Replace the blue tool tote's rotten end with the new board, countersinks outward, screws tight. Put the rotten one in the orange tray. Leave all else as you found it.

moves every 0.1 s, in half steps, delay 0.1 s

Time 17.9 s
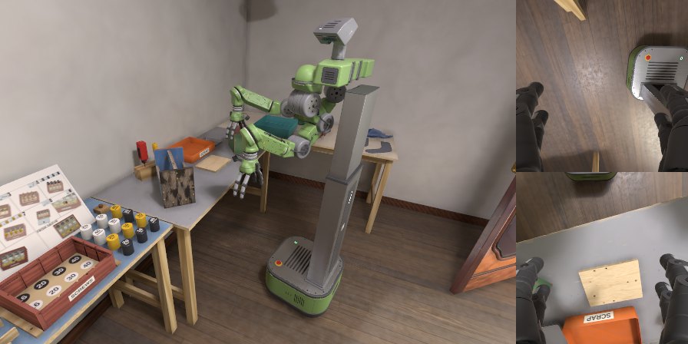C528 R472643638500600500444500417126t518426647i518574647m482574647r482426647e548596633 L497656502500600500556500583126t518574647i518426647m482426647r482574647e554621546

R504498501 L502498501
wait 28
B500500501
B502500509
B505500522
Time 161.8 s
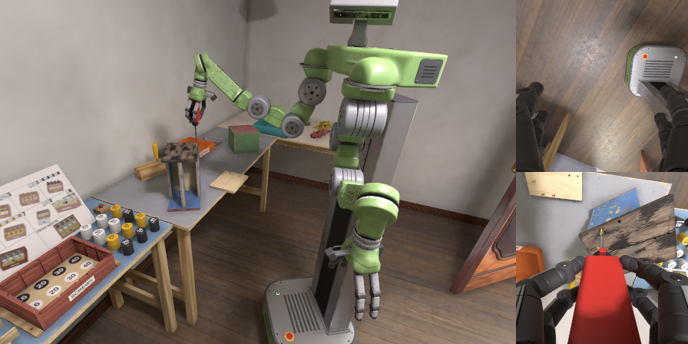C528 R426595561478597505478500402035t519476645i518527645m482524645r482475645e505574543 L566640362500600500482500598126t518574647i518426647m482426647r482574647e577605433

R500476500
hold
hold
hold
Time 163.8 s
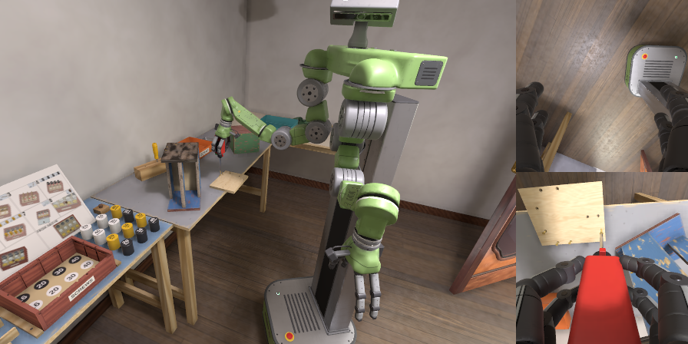C528 R455646576479597509461500408035t519476645i518526645m482524645r482475645e534610542 L566640362500600500482500598126t518574647i518426647m482426647r482574647e577606433

R510566508
R503546503
R502526501
R501508498
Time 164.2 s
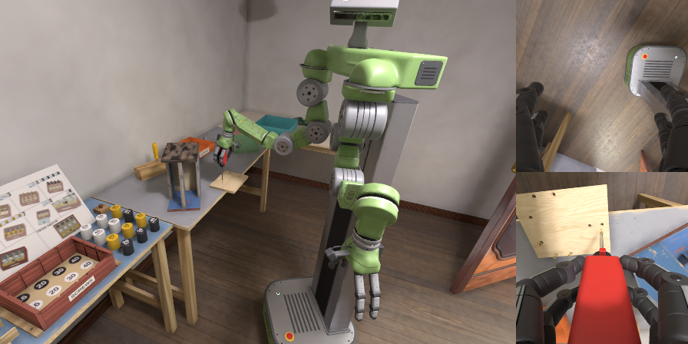C528 R456659577479597509460500408035t519476645i518526645m482524645r482475645e538616541 L566640362500600500482500598126t518574647i518426647m482426647r482574647e577606433

R503500499
hold
hold
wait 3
R505502498
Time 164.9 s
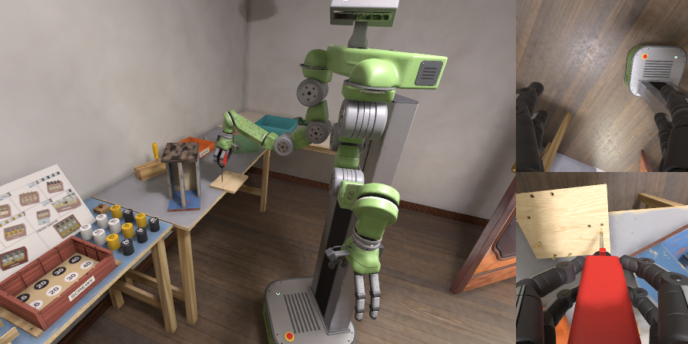C528 R456660577479597509460500408035t519476645i518527645m482524645r482475645e538617541 L566640362500600500482500598126t518574647i518426647m482426647r482574647e577606433

R508508496
R508508496
R505508498
R504512499
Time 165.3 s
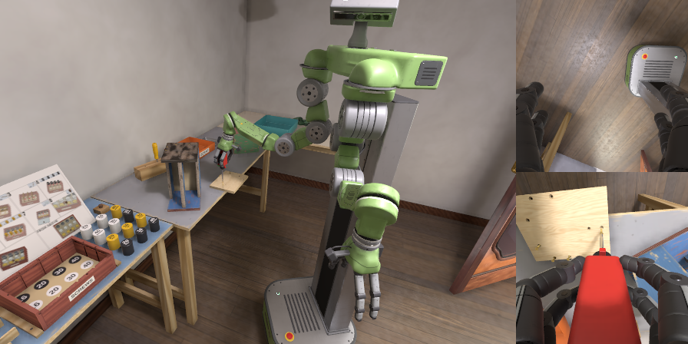C528 R457662577479597509460500408035t519476645i518527645m482524645r482475645e539617540 L566640362500600500482500598126t518574647i518426647m482426647r482574647e577606433

R503516499
R502516501
R501512503498500499500
R494506517487500493500
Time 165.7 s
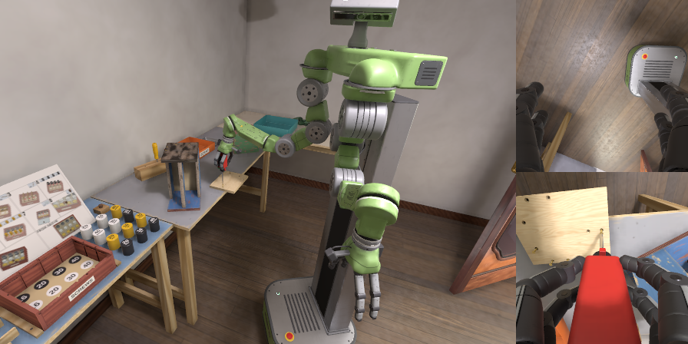C528 R457666577479597509460500408035t519476645i518527645m482524645r482475645e540619540 L566640362500600500482500598126t518574647i518426647m482426647r482574647e577606433

R486502533472500488500
R482502545467500484500
R480506544465500484500
R481508542465500484500
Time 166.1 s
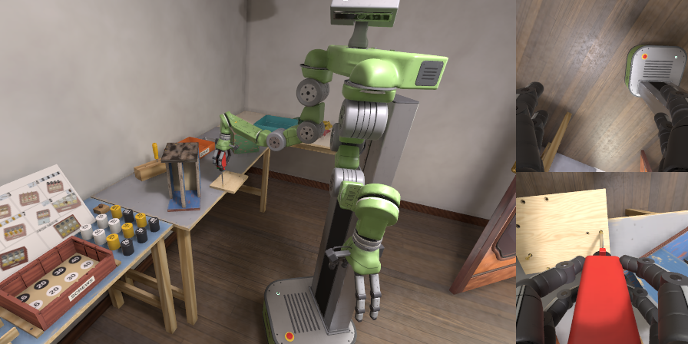C528 R454668583488599491459487410035t519476645i518526645m482524645r482475645e530614548 L566640362500600500482500598126t518574647i518426647m482426647r482574647e577606433

R485508537467500484500
R493502525480502491500
R499490510
R504470495509500505500
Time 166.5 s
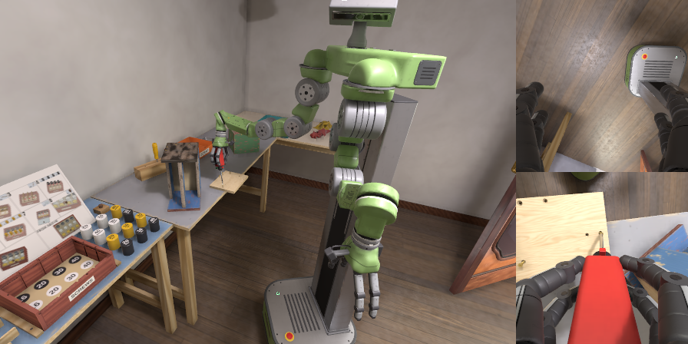C528 R451670589497596472457473414035t519476645i518526645m482524645r482475645e516606562 L566640363500600500482500598126t518574647i518426647m482426647r482574647e577606433

R509454486520500509500
R512442477527500514500
R515436469529500514500
R518434468529500514500
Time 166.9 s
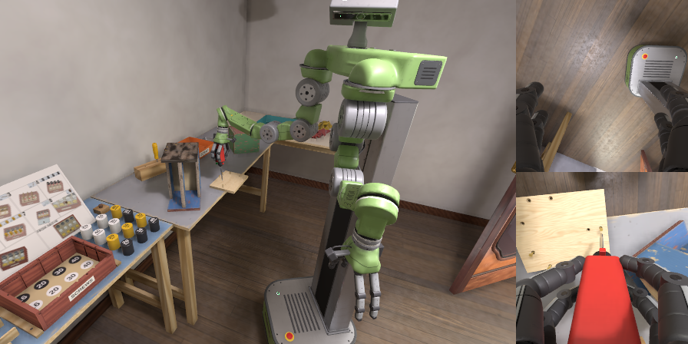C528 R453660586490598486459483411035t519476645i518526645m482524645r482475645e522608556 L566640362500600500482500598126t518574647i518426647m482426647r482574647e577606433

R516440472526500511500
R511462481516500508500
hold
hold
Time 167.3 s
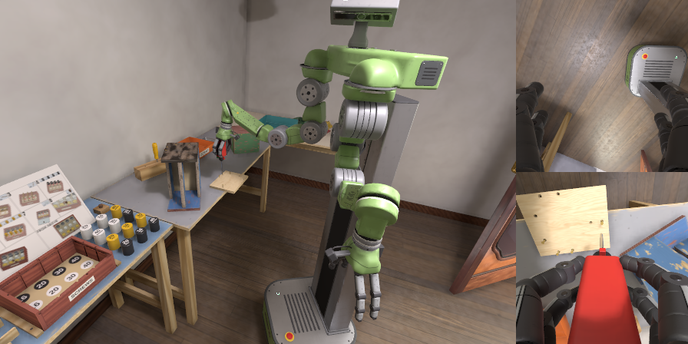C528 R455651582482598501459493409035t519476645i518526645m482524645r482475645e531610547 L566640362500600500482500598126t518574647i518426647m482426647r482574647e577606433

R499498502
hold
hold
hold
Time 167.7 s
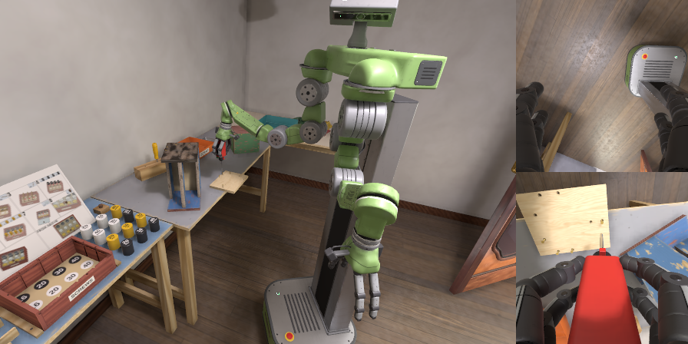C528 R454651582483598500459493409035t519476645i518526645m482524645r482475645e531610547 L566640362500600500482500598126t518574647i518426647m482426647r482574647e577606433

R503492499
R493478495500498500500
R482458490502496501500
R469432485504496501500
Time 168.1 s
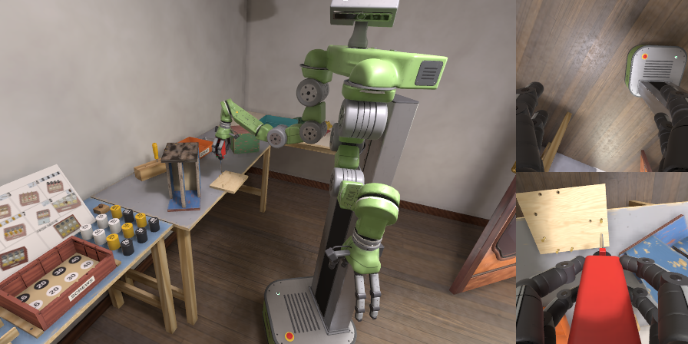C528 R453649582483598500460493408035t519476645i518526645m482524645r482475645e530610547 L566640362500600500482500598126t518574647i518426647m482426647r482574647e577606433

R462414480504496501500
R457402478504494501500
R457402478504494501500
R457402478505494504500
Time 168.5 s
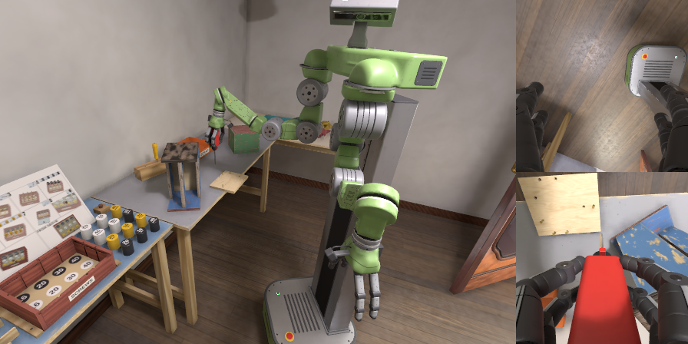C528 R445631578482598503464496407035t519476645i518526645m482524645r482475645e523601548 L566640362500600500482500598126t518574647i518426647m482426647r482574647e577606433

R457404478505494504500
R457404478503494503500
R457404478503494503500
R453406477505492504500
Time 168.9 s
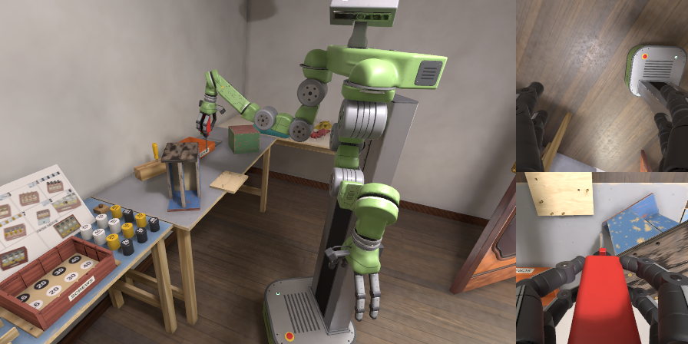C528 R435612573480598505468498405035t519476645i518526645m482524645r482475645e513589548 L566640362500600500482500598126t518574647i518426647m482426647r482574647e577606433

R447414477505492504500
R438436476503492503500e448436497
R434462477501492503500e446452496
R441490481501492503500
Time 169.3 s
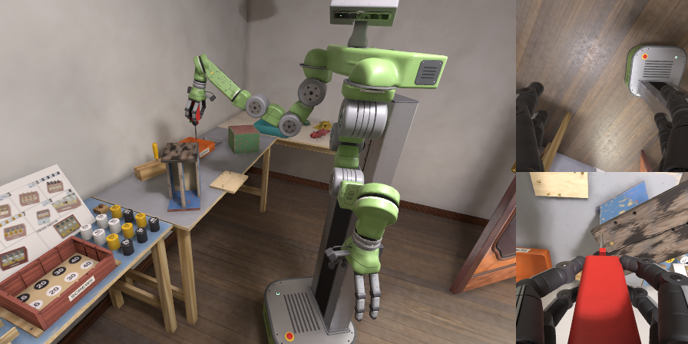C528 R422597569478597506473500404035t519476645i518526645m482524645r482475645e503574547 L566640362500600500482500598126t518574647i518426647m482426647r482574647e577605433

R454510486499494502500
R477516494499496502500
R496514499
R504508499
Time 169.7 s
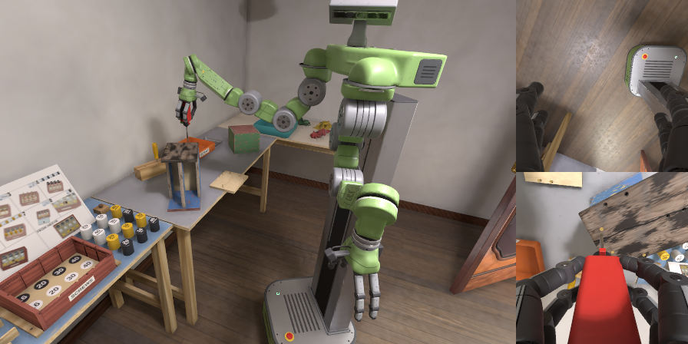C528 R414599566479598505477500403035t519476645i518526645m482524645r482475645e495571547 L566640362500600500482500598126t518574647i518426647m482426647r482574647e577605433

hold
R504498499
hold
hold
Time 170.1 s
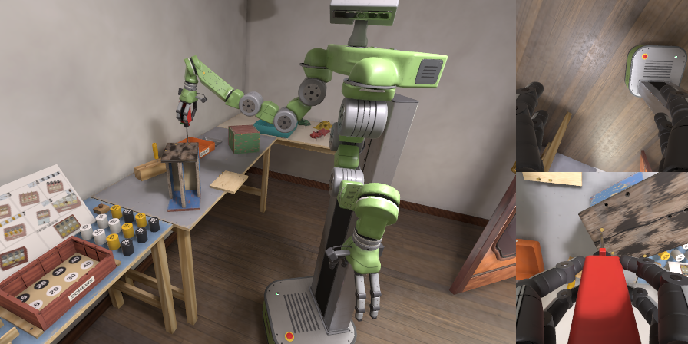C528 R414600566478597505477500403035t519476645i518526645m482524645r482475645e495573547 L566640362500600500482500598126t518574647i518426647m482426647r482574647e577605433

hold
R507498498
R512498496
R513504494
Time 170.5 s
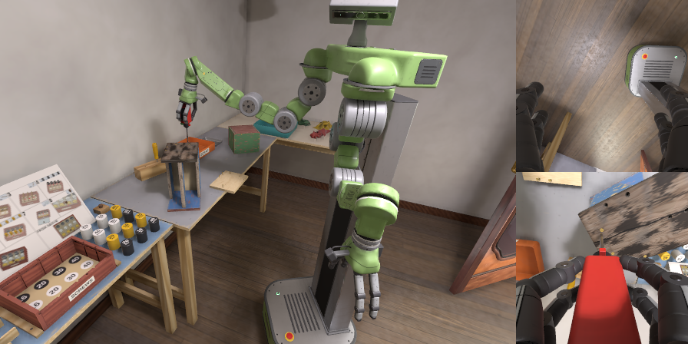C528 R414601566478597505477500403035t519476645i518526645m482524645r482475645e496573547 L566640362500600500482500598126t518574647i518426647m482426647r482574647e577605433

R508510496
R505518498
R503526499
R502536501
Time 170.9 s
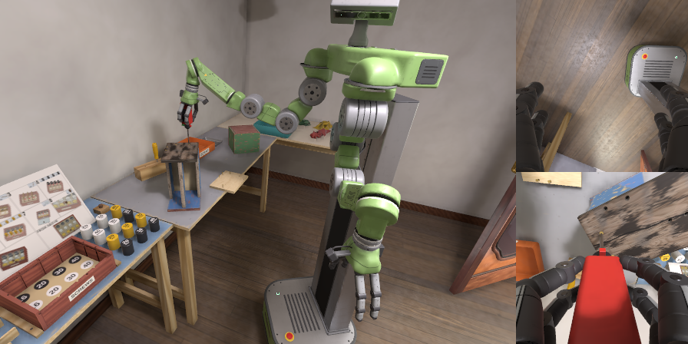C528 R415602566477597505477500403035t519476645i518526645m482524645r482475645e497575546 L567640362500600500482500598126t518574647i518426647m482426647r482574647e577605433

R500542500
R499540502
hold
R497538503
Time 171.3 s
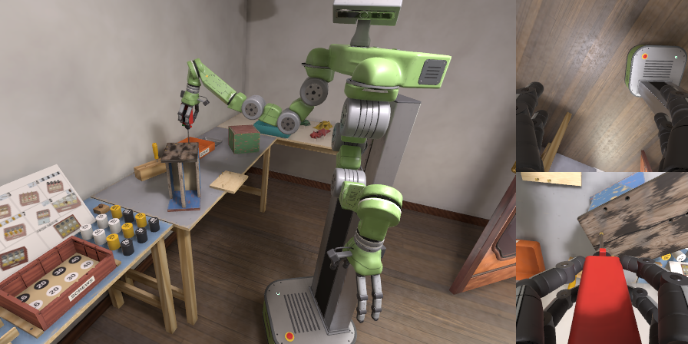C528 R416602565475597506476500403035t519476645i518527645m482524645r482475645e497577546 L567641362500600500482500598126t518574647i518426647m482426647r482574647e577606433

hold
R497538503
R497538503
hold
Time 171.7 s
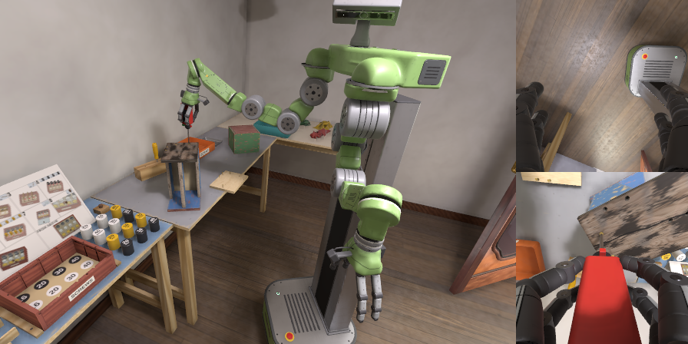C528 R416602565475597506476500403035t519476645i518527645m482524645r482475645e497577546 L567640362500600500482500598126t518574647i518426647m482426647r482574647e577606433

R497538503
hold
R497538503
hold
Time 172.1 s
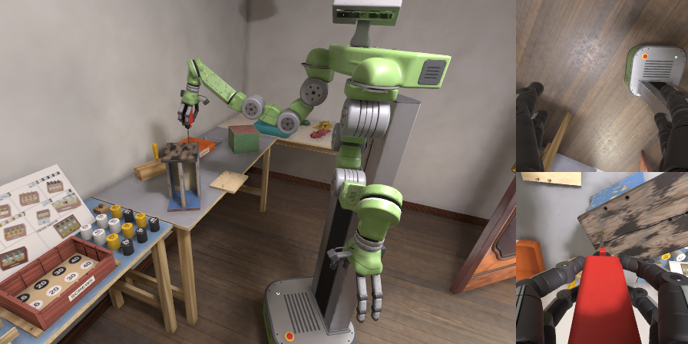C528 R416601565475597506476500403035t519476645i518527645m482524645r482475645e497576546 L567640362500600500482500598126t518574647i518426647m482426647r482574647e577606433

hold
hold
R497538503
hold
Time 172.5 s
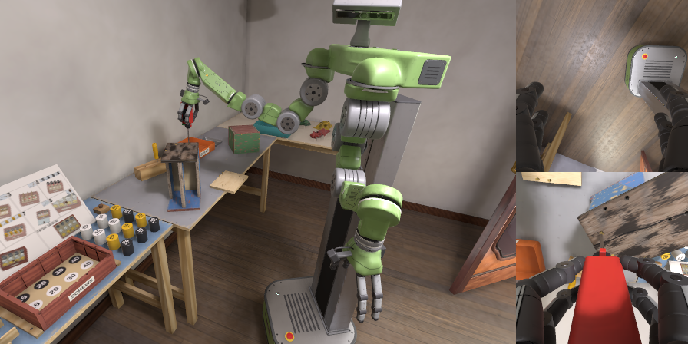C528 R416601565475597506476500403035t519476645i518527645m482524645r482475645e497576546 L567640362500600500482500598126t518574647i518426647m482426647r482574647e577606433

hold
hold
hold
R497540503
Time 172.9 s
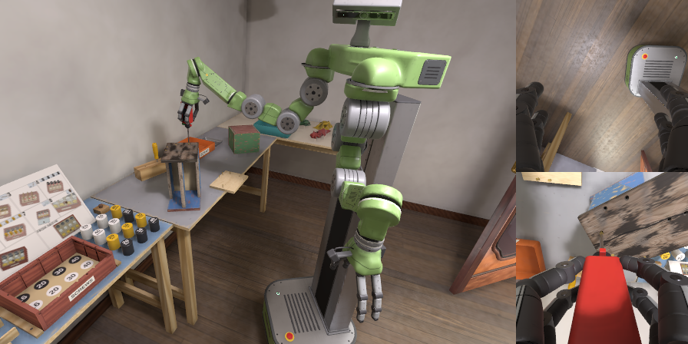C528 R416601565475597506477500403035t519476645i518527645m482524645r482475645e497576546 L567640362500600500482500598126t518574647i518426647m482426647r482574647e577606433

hold
R495540502
hold
R497540503
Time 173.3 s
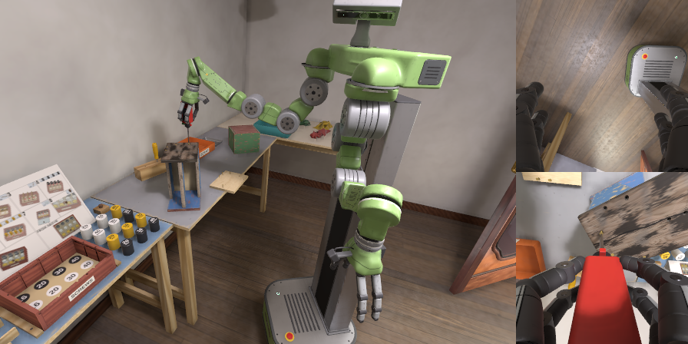C528 R416600565475597506477500403035t519476645i518527645m482524645r482475645e497576546 L567640362500600500482500598126t518574647i518426647m482426647r482574647e577606433

hold
R497540503
hold
R495540502
